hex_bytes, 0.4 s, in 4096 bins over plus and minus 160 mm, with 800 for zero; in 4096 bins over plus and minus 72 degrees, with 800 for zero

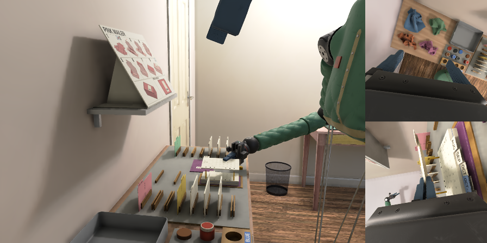R 199 470 1326, -71 15 -69, 3 98 18, 4. L 38 -31 285, -36 93 1, 4 0 100, 110. Base. Camera 573, 0 21 98, 100 1 0

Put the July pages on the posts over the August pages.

7FA813801801803805FEF805803803800800800000800800800
